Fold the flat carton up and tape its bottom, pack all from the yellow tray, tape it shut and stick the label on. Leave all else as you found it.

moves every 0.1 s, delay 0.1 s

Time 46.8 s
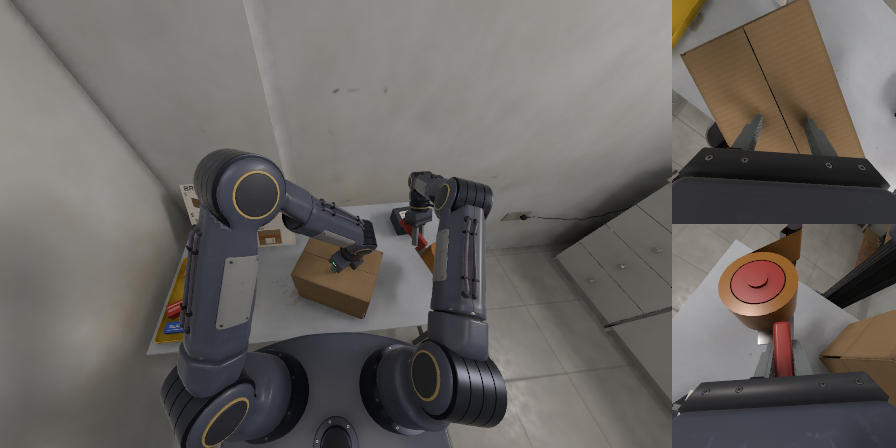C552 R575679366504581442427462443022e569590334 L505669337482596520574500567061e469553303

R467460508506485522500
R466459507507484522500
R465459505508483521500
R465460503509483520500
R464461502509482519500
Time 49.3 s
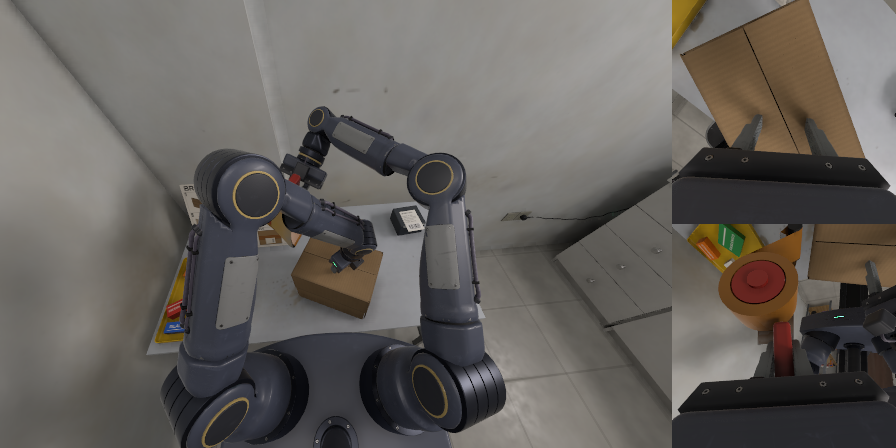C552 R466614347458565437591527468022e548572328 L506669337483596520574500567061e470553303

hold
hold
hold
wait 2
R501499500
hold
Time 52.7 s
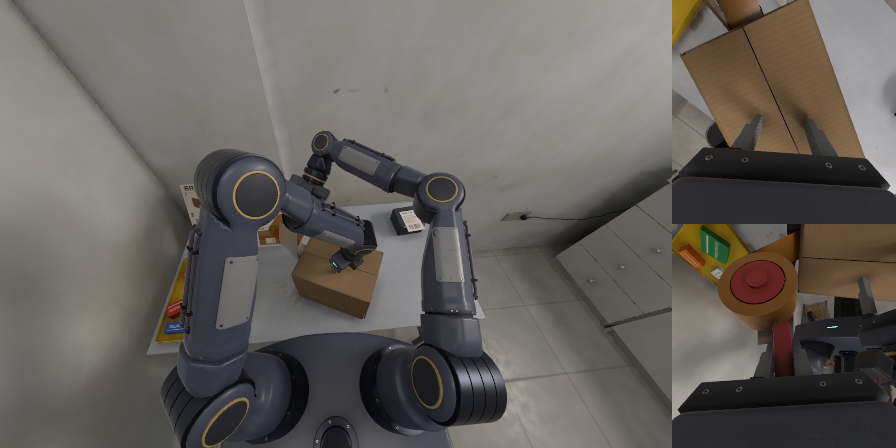C552 R471628346460566436591524467022e556590336 L506669337483597520574500567061e470553303

R502485498498500497500
R502487498
R502488499500500499500
R504492498501500501500
R508496496501500502500
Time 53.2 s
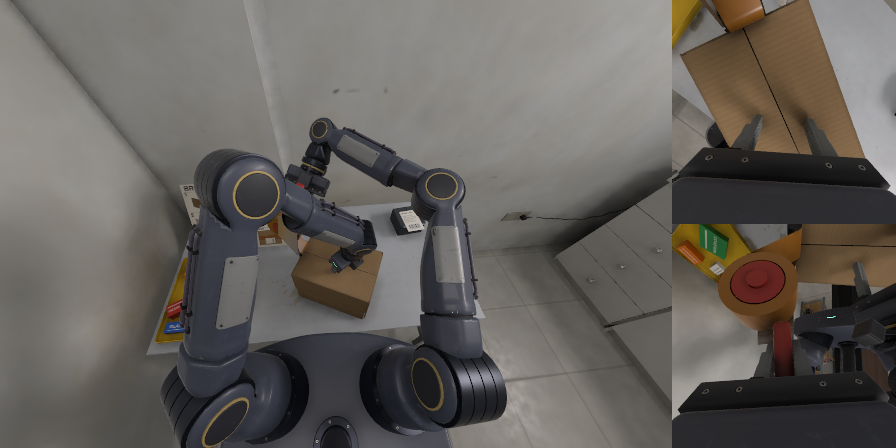C552 R471619346462566435592521467022e554586335 L506669337482596520574500567061e470553304

R510498495501500503500
R510497495501500503500
R511499495501500503500
R513502495501500503500
R514504495501500504500
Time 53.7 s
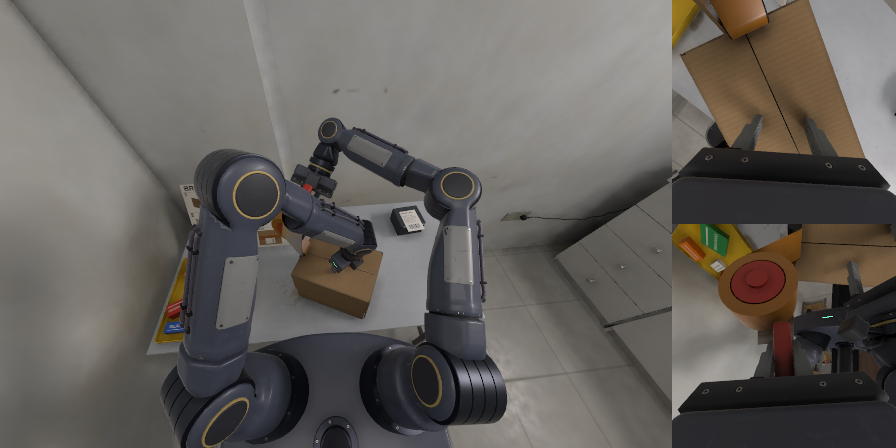C552 R476618344459565436591525467022e562585334 L506669337482596520574500567061e470553304

R513504495501500503500
R508504496501500501500
hold
hold
hold
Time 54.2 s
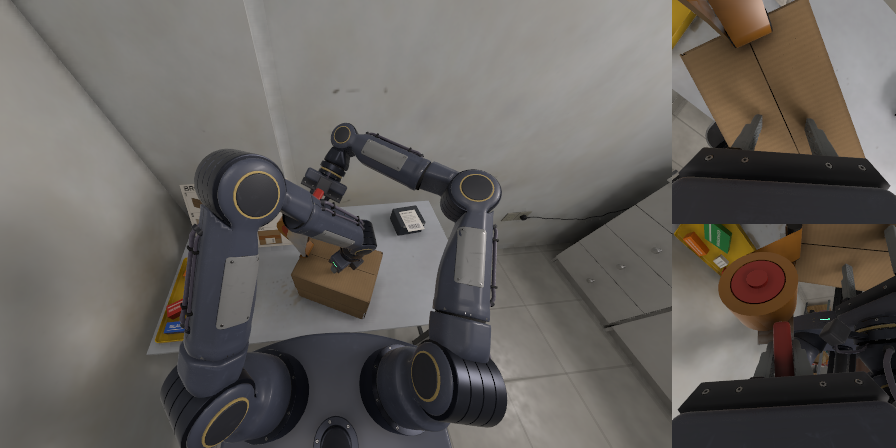C552 R481619343455564438589531468022e570585332 L505669337482596520574500567061e470553304

L496494495499506500500
L495486491499513500506
R500503499500500498500 L494486487500520499500
L493494483501525500510
L493499482500528500500
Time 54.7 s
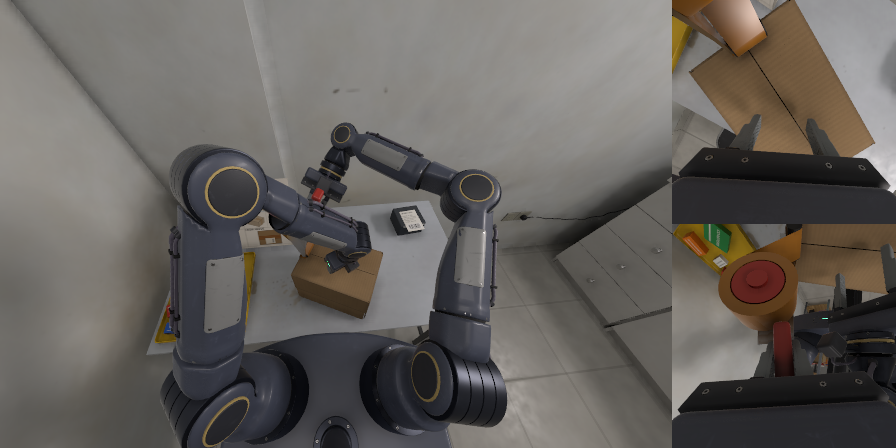C552 R481619343455564437589531468022e570585332 L504665333487597522587500550071e465549301

L494500482500529500504
L493500483500528500500
L493500483500527500504
L493501484500525500500
L494504486500521500500
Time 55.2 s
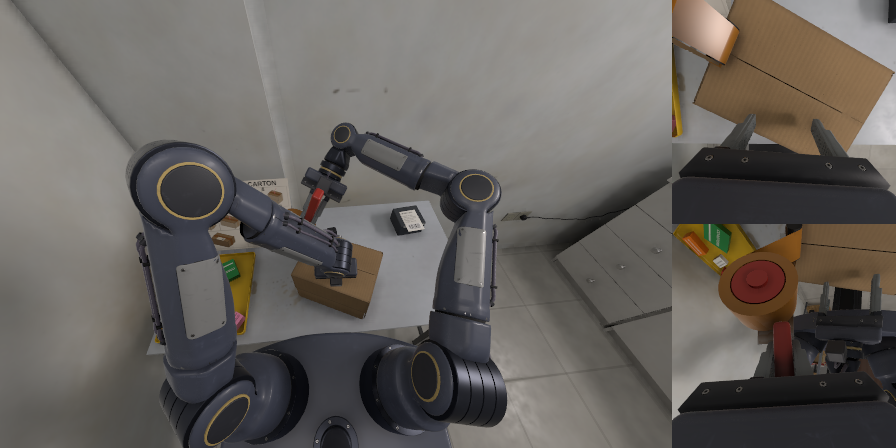C552 R481619343455564437589531468022e570585332 L501665325499597526600500505080e457545297

L497510491500513500500
L499515496500505500500
R501503499 L500511498
hold
hold
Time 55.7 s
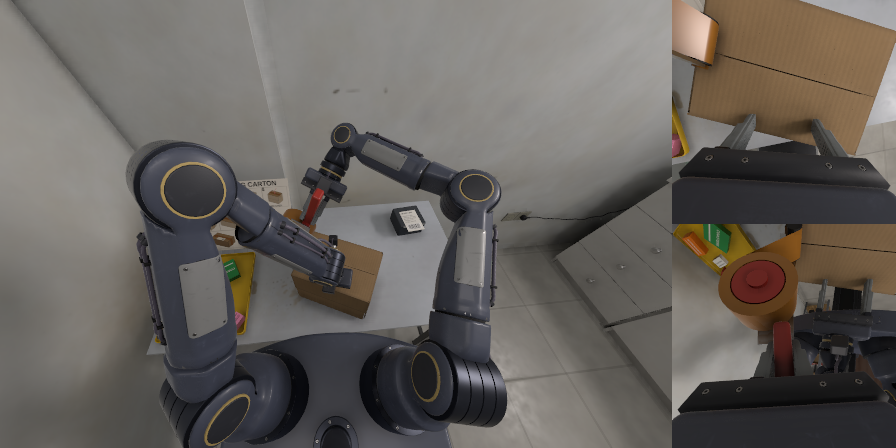C552 R481619343455564437589531468022e570585332 L499669322504596526599500483080e457545297

hold
R512504495501500501500 L500505499499500500500
R524505491502500504500
R532505488502500505500
R533505487502500505500
R533506487502499504500e536504484
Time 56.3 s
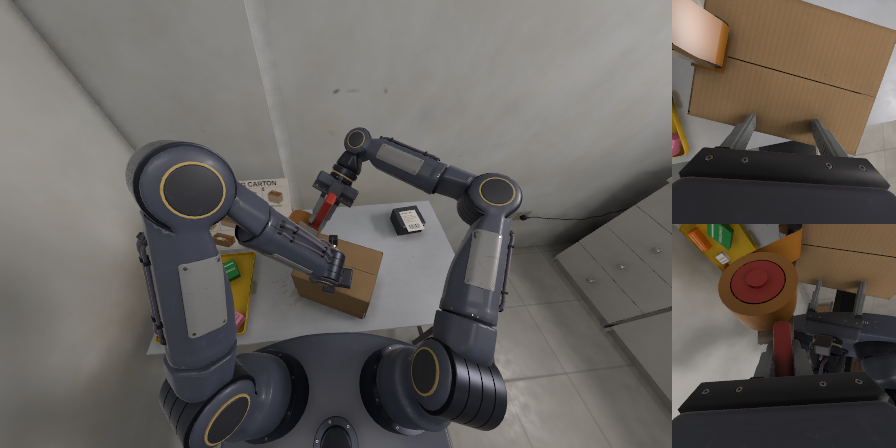C552 R489620340451562439587538469022e580585329 L499669322504597526599500483080e457545297

R535506486502499504500e535505482 Le501504506
R536506486502500504500e534504480
R537507486502500504500
R538507485502500504500
R537507485501500504500
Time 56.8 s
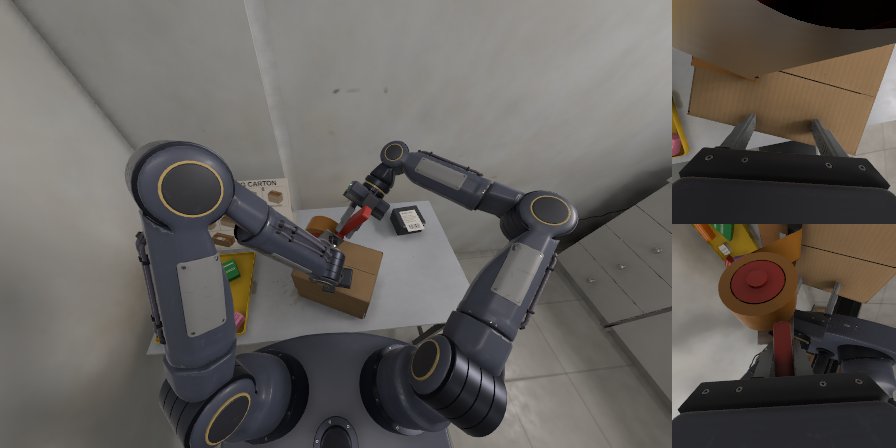C552 R507622334443558442581551471022e601587318 L499669322504597526599500483080e456546298

R537507485501499503500
R538507485501499503500
R538507485501500503500
R538507485501500502500
R538507485501499502500
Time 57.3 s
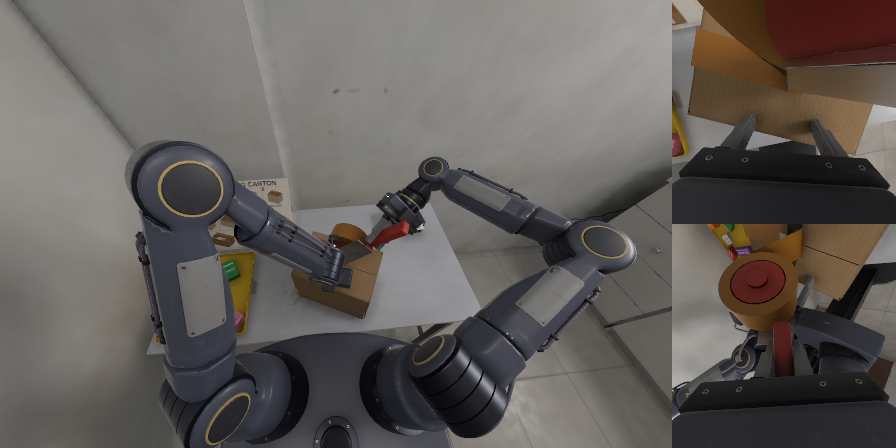C552 R524624328437553444575561473022e617591303 L499669322504597526599500483080e456546298

R538507484501499502500
R537507485501500501500
R537507485501500501500
R536506485501499501500
R533506486500499501500
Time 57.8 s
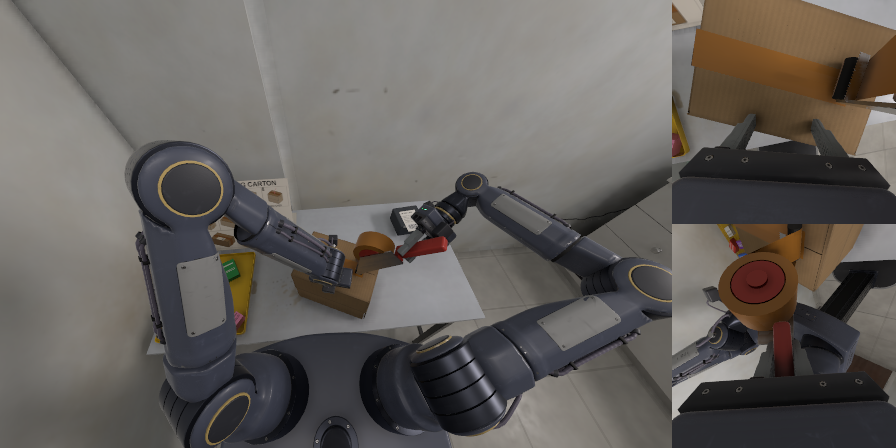C552 R544626321432549446569568475022e628594285 L499669322504597526599500483080e456546298

R529504488500500500500
R524503490500500499500
R521505491500499499500
R518509492500499500500
R508509496
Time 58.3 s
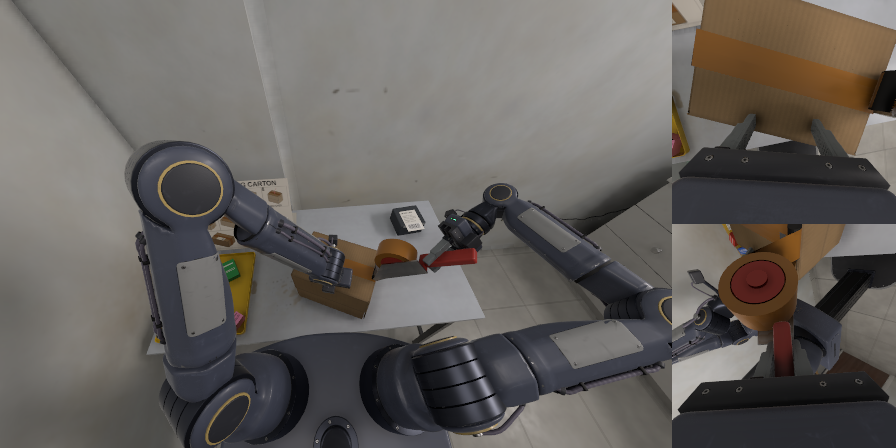C552 R560629315429546447565573477022e632597274 L499669322504597526599500483080e456546298

R497505500501500503500
R492505502
R491505502502500504500
R494508501503500506500
R498512500503501508500
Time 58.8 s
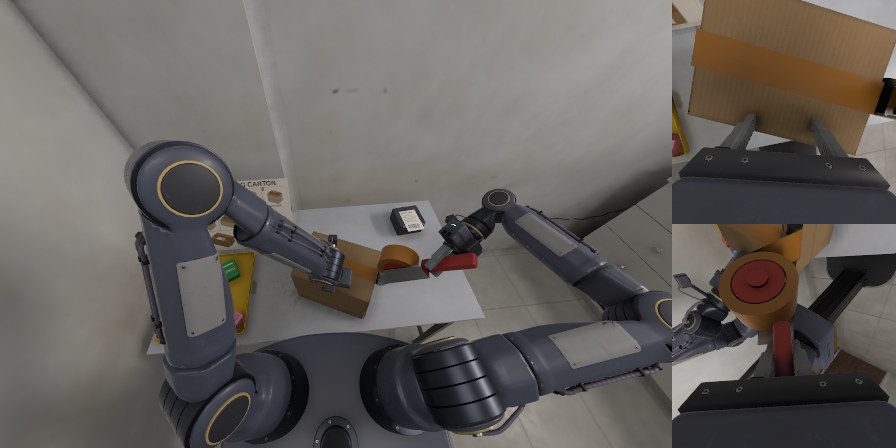C552 R561634314430547446566571477022e632599274 L499669322504597526599500484080e456546298

R500515499503501509500
R500515499503500509500
R499514499504500508500
R498513500
R490503502501501502500
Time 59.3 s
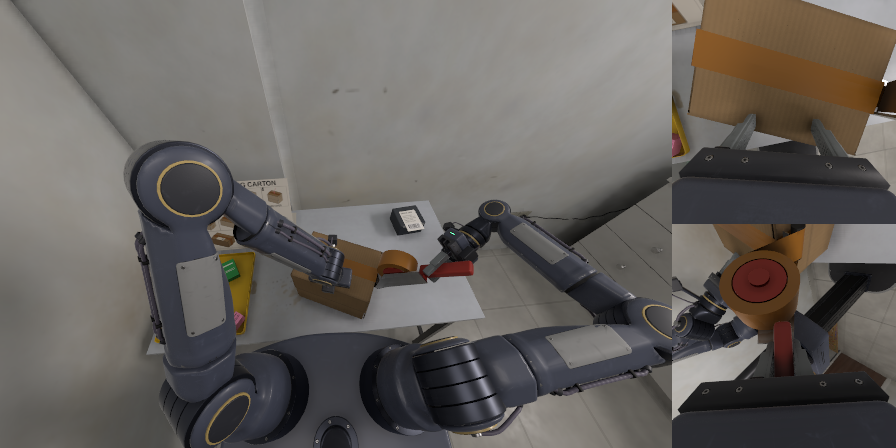C552 R563642314428545447563575478022e633606273 L499669322504597526599500483080e455546298

R481492505498501495500
R476486507497500492500
R476485508497500491500
R476485508497501491500
R478485507497501493500
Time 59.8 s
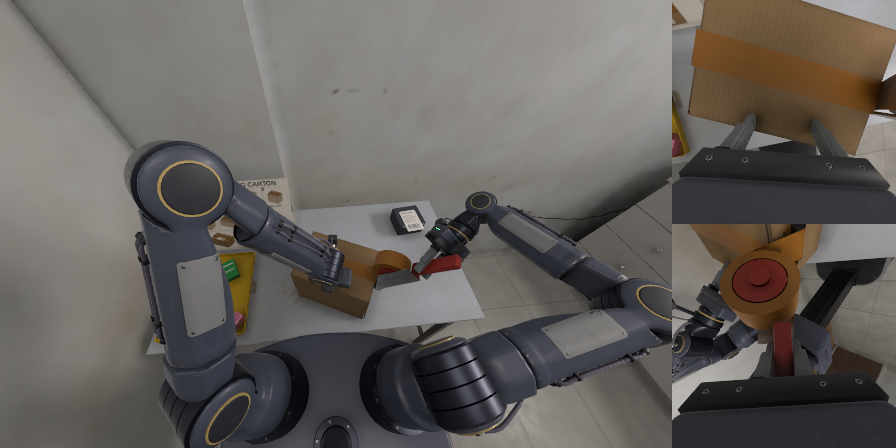C552 R556640316437553444575561474022e630598281 L499669322504597526599500483080e455546298

R493487502499501498500
R509489495501501503500
R520491491
R521491491
R513493495
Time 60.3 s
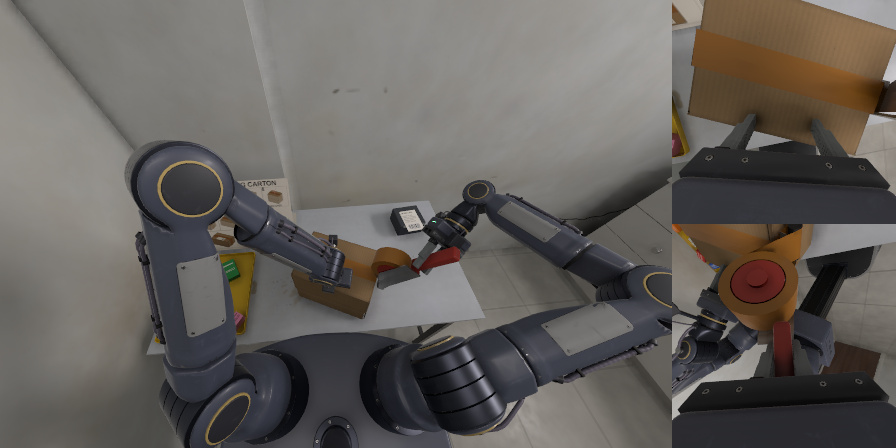C552 R557634316440556443579555472022e628591281 L499669322504597526599500483080e456546298

hold
R499499499
R499499499
hold
hold
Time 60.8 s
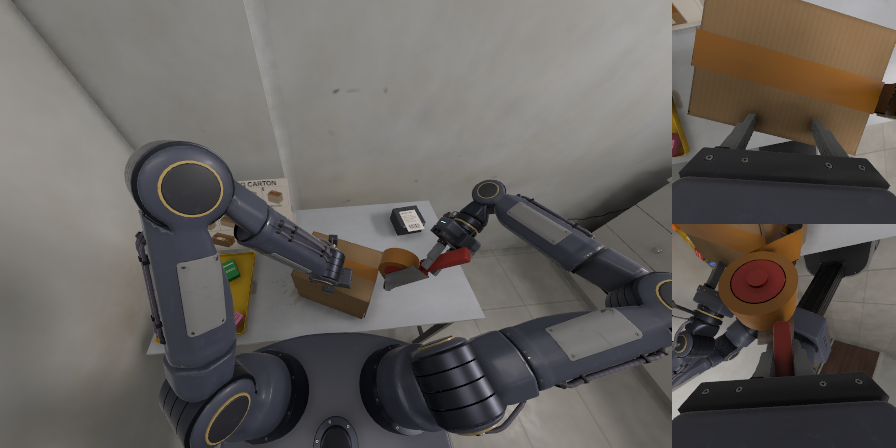C552 R560633315441556443579554472022e629591278 L499669322504597526599500483080e456546298

hold
R498498498
hold
R499498499
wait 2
R501500500494504492500 L498486501500502497500
R503502501488509482500 L497469504500505493500
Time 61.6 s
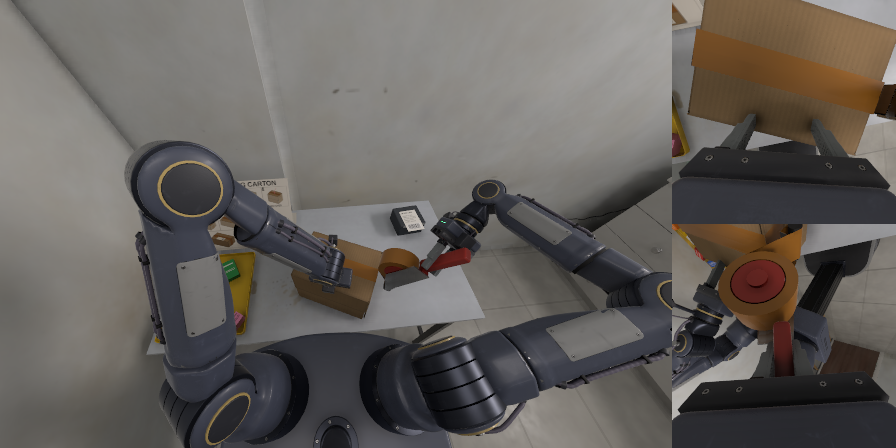C552 R560633315441556443579554472022e629590278 L499669322504597526599500483080e456546298

R503504502487512477500 L495469508500510489500
R505507503488512477500 L494481510499515486497
R507509506488512478500 L492490510500516486500
R508511508488513477500 L491491511501516487500
R509513509489513476500 L490491509501515490500
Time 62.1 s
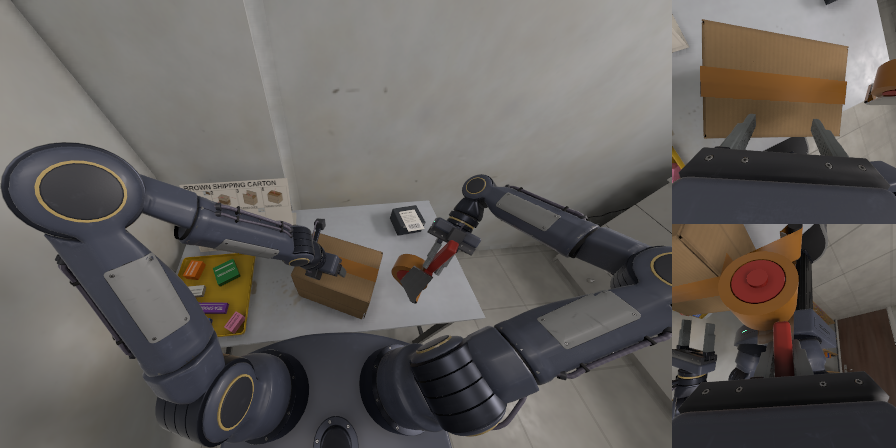C552 R564637317454565439583507445022e622579283 L496657326530593522590479462077e432544292

R509514511490514476500 L488490510502514491500
R510516514491514476500 L485490510502514492500
R510518515491514477500 L483491511502515493500
R511521517491515476500 L479491513502517493500
R511522519493515476500e490510526 L475492514503519493497
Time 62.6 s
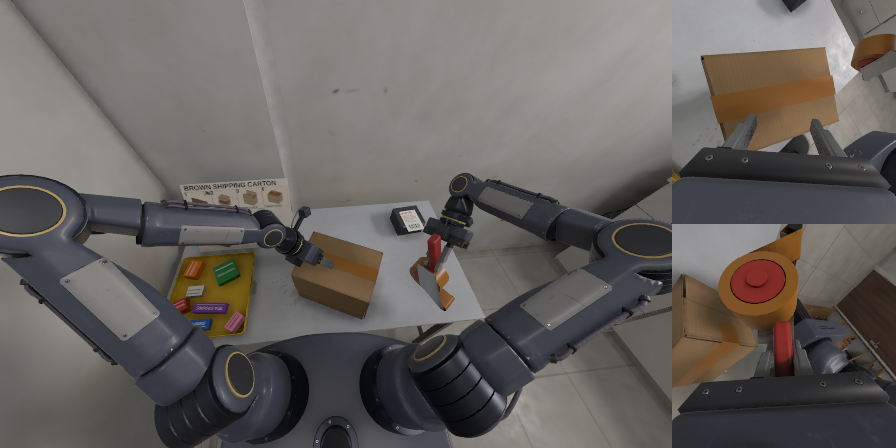C552 R569645323468570437563466430022e616576293 L490652332547587515575469441077e407556291

R511524520493515476500 L471494515504521493500
R511525521494515476500 L468499517504523493500
R511526522494515476500 L466507518504524492500e465560503
R512527524495516475500 L465515519505525489497
R512528524495516475500 L470526518506524486500
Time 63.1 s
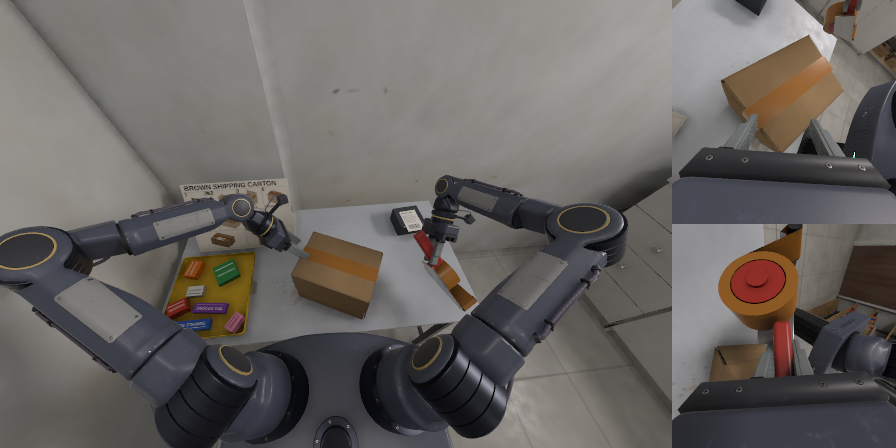C552 R575661336483573434514436425022e610582307 L473652341563578496537466414071e384581290

R512528523496516475500 L476534517506522483500
R511529522497516475500 L482543515507520480500
R511528521499516475500 L487547514509518477500
R510526520499516475500 L493548511510516475500
R510526519500517474500 L498549509511515472500
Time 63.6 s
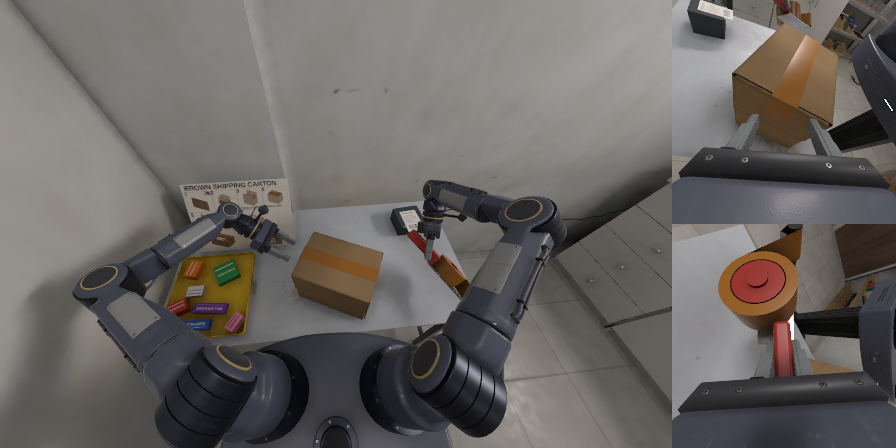C553 R581676348496575434463437432022e600592320 L462672350582553478491474404071e379620294

R509525517501517474500 L504543506511514471500e533571511
R509524515502517475500 L507533503511512473500e537558513
R509522513502516475500 L505518500508507483500
R508520511503516475500
R506517508504516475500e484519512
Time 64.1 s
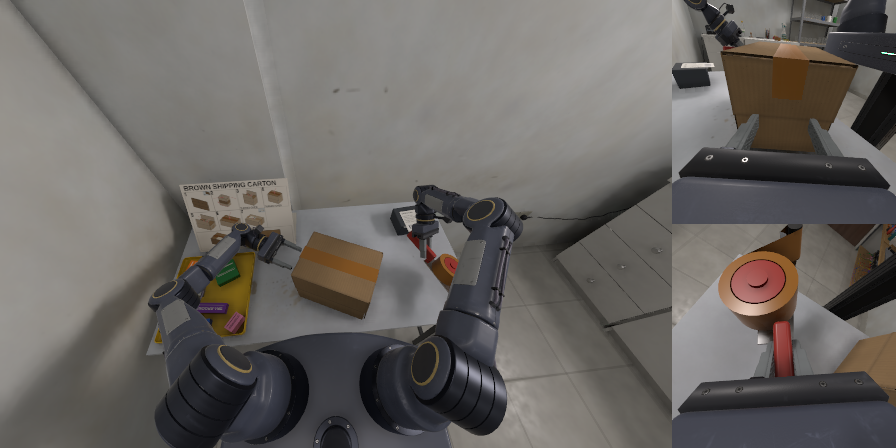C553 R586690357510575435421467449022e590602329 L463689352592520467466500406071e393652298

R505515506504515477500
R504509504502510485500
hold
R500498499499500498500
hold
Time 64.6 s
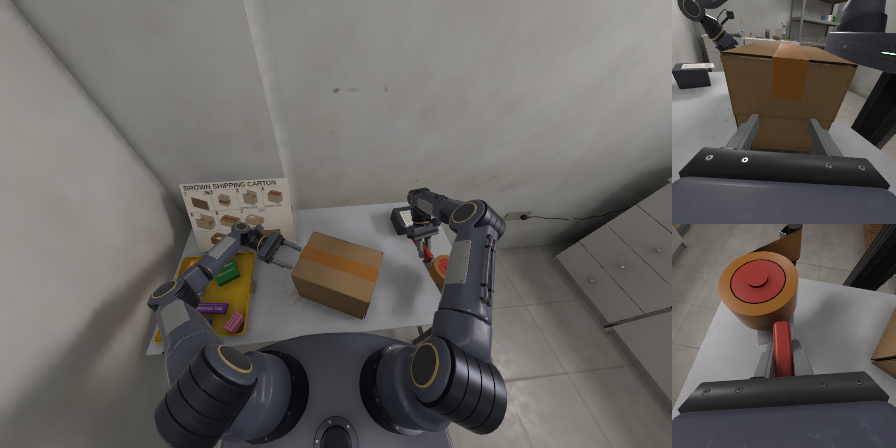C553 R588695360518575437407491464022e585607332 L463689352592521467467500406071e393652299

hold
R501511499499503495500
R502525500500505491500
R501533500500503493500
R500533500
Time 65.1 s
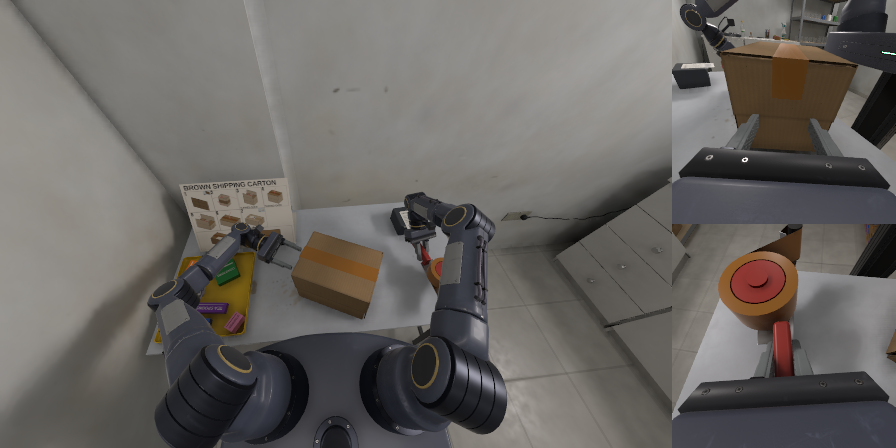C553 R588701360520574436405498467022e582612334 L463689352592521467467500406071e393652299

R500528499
R500521498500500500526
R501510498
R500502498
hold
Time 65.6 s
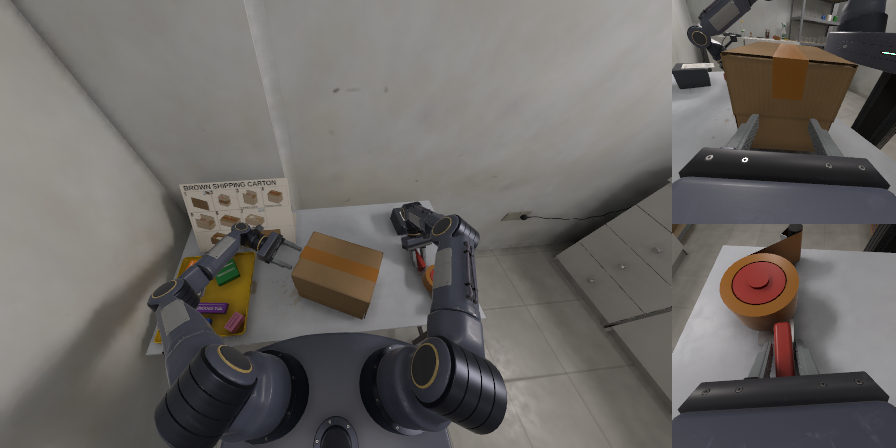C553 R588714360521574437405500468039e579623334 L463689352592521467467500406071e393652299

hold
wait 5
R501499499
hold
hold
R500500499
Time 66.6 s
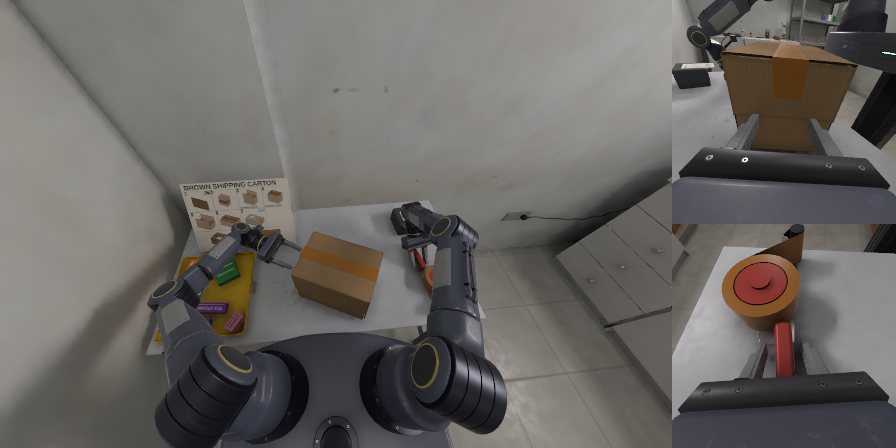C553 R588714361521574436405500468048e579624335 L463689352592521467467500406071e393652299

hold
R500496499
R500481499
R500466499
R498463498501500505500
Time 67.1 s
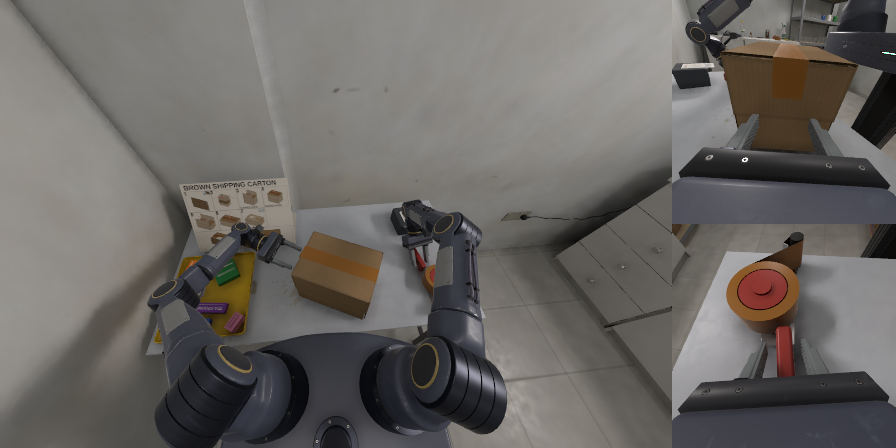C553 R589709360521574436405500468048e579621334 L463689352592521467467500406071e393652299

R495467497503499511503
R490475494507497520500e533469483
R482480491511496528506e541469475
R475480486513496532500e543470469
R469478482514496532503
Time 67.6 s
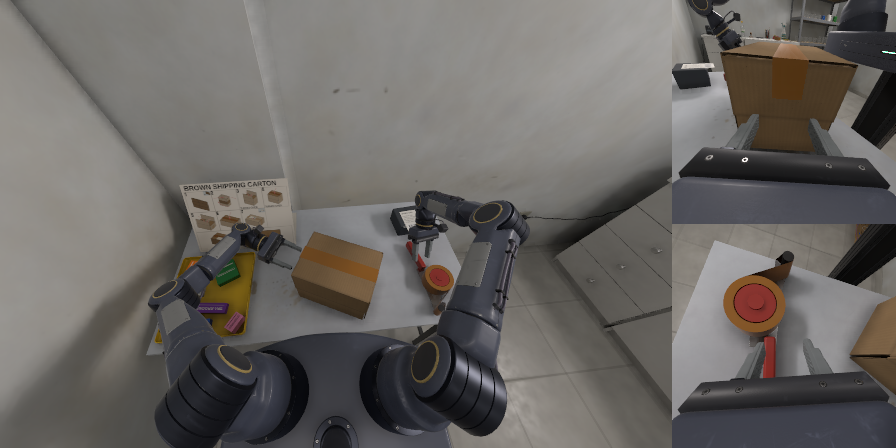C553 R584696358502583444410478463054e593603327 L463689352592521467467500406071e393652299

R464476478515496532500
R462477475515497531504
R460478472516498531500
R460480470517499531500
R462483471518500530500e536514452
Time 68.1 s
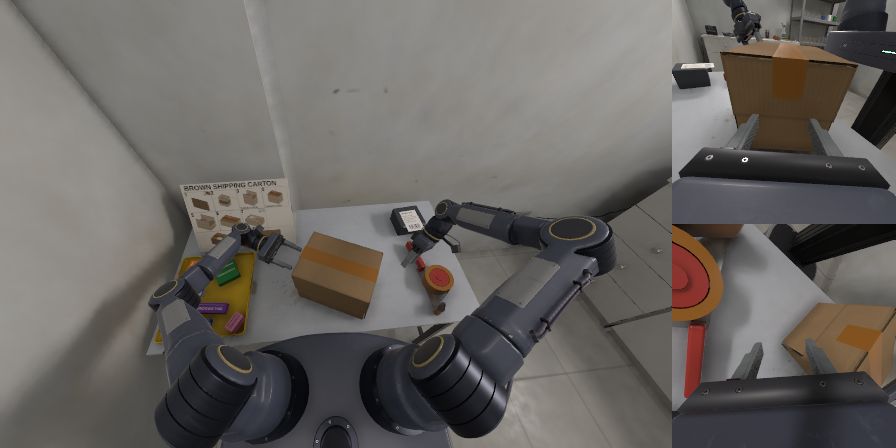C552 R563684345452582468439443445061e614591307 L463689353592521467466500406071e393652299

R464487472520501529505
R467493473523503527500
R472498476525504524503
R476503479528504521500
R482507482530504518500
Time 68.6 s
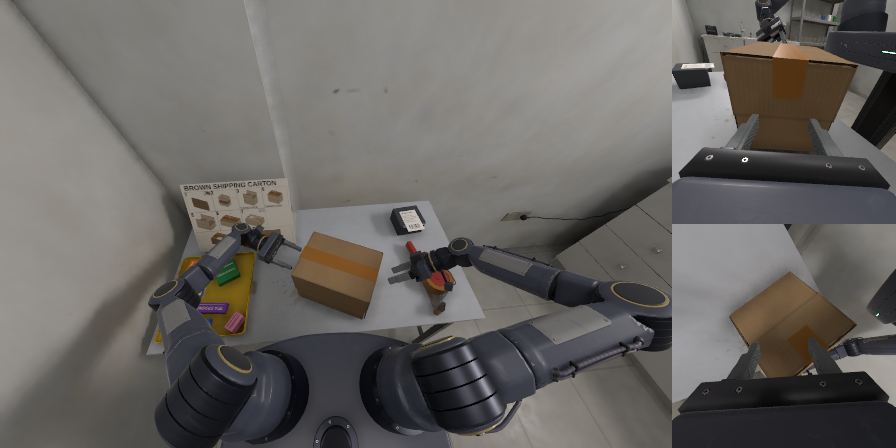C552 R548679332420560495463445425069e631603280 L463689353592521467467500406071e393652299

R487511486531504515500
R491515490532504512500
R495518492533504510500
R498518494531504508500
R499511497519502504500
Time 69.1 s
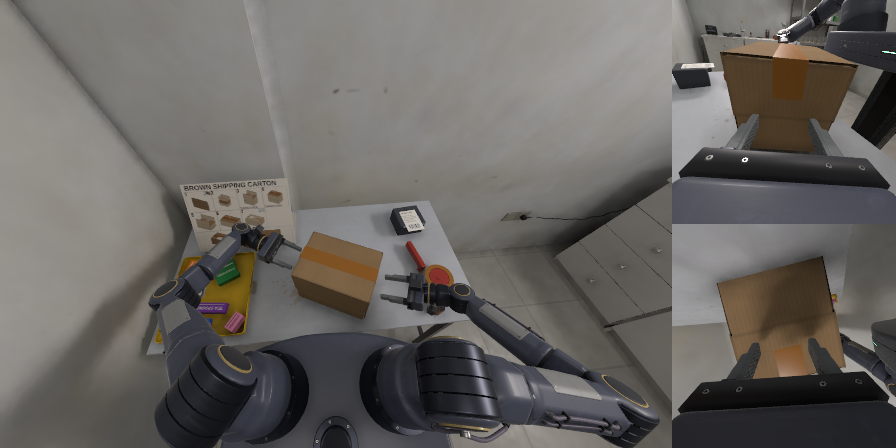C552 R542686326408530527468485406069e632639248 L463689353592521467467500406071e393652299

R499504499507500501500
R500500499501500500500
hold
hold
R490500503 L511499494
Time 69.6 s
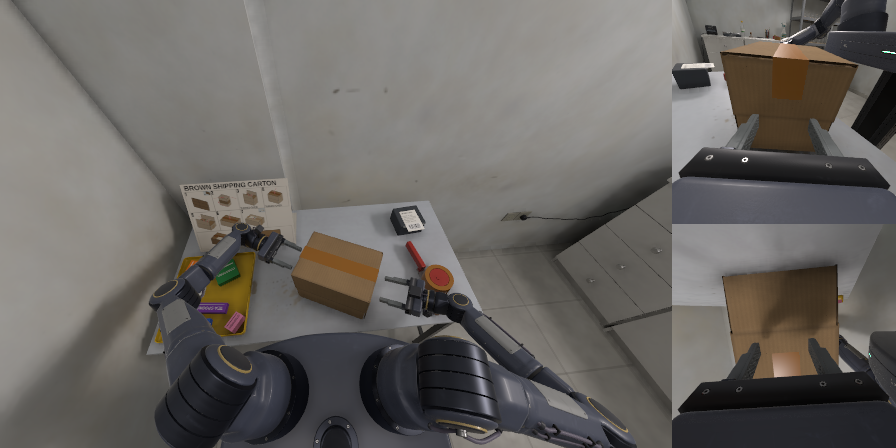C552 R542689325408520533466500406069e627650239 L463689353592521467466500406071e393652300

R480500507500499500500e499508516 L520499491500499500500
R479499507e499509516 L521500490
R485497505498500500500 L514498493498500500500
R492489502491500503500 L507488496491500503500
R494479502483500507500 L505478499483500506500
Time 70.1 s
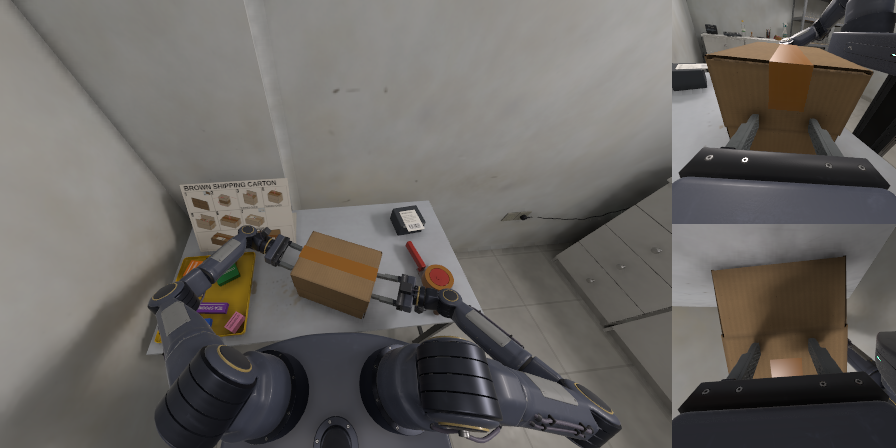C552 R535689328408521532467498406069e627652245 L470689350592521468467498405071e393653298

R494476503478500510500 L504477500477500507500
R494480504475500511500 L504481501474500507500
R493484505474500512500 L503485501472499508500
R492487505474501512500 L503488502472499508500
R492491505473502513500 L502491502471498507500e508497509
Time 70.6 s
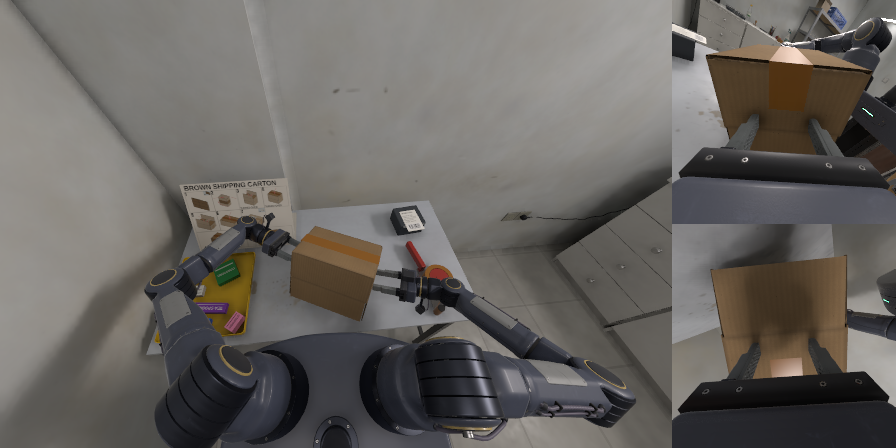C552 R534679330404516524471453416069e631643254 L469679352590517460472453416071e393645304

R492495505474502513500 L503495502472498507500e509501508
R492500505474503513500 L502500502472497507500
R492503505474504512500 L502504502472497507500
R492505505474504512500 L502506501472496507500
R492505504474504512500 L502505500473495507500
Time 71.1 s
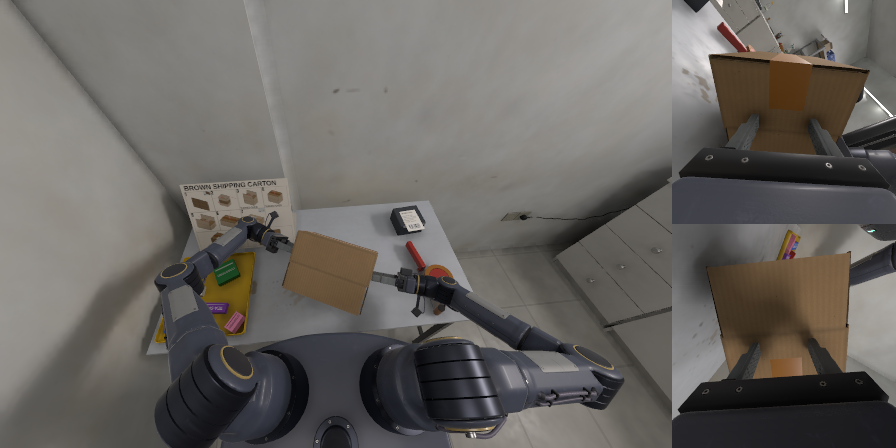C552 R532679332403506524483415450069e631643261 L468679354591506459483415450071e397644308

R491503503474505511500 L502502499473495508500
R490500503473505511500 L501500499473495508500
R491498502473505510500 L501498499473495508500
R491497502473506509500 L501498499474494509500
R491499501474506509500 L501499498474495509500e492496494
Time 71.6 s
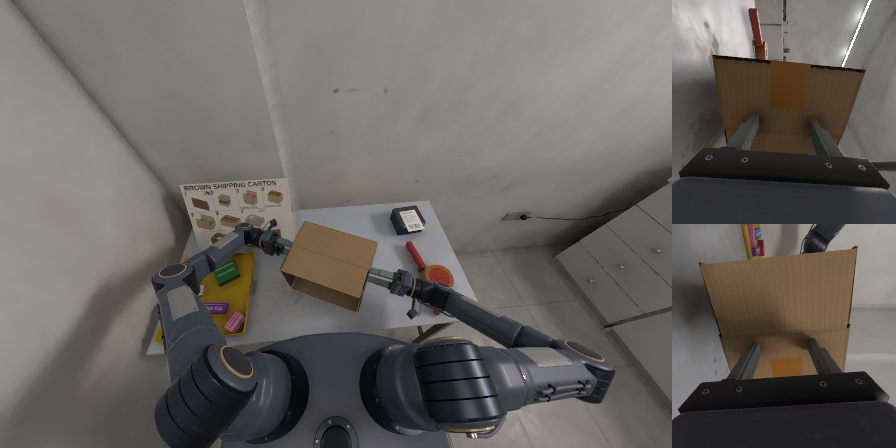C552 R530680334405500530498400492069e630644263 L466680355594500467498400492071e396644307

R491503500473505509500 L500502497474495510500
R491505500472505508500 L500505497474495510500
R491507500473505507500 L500507497474495511500
R491505499472504507500 L500505497474495512500
R491502498472504506500 L500502496475496511500
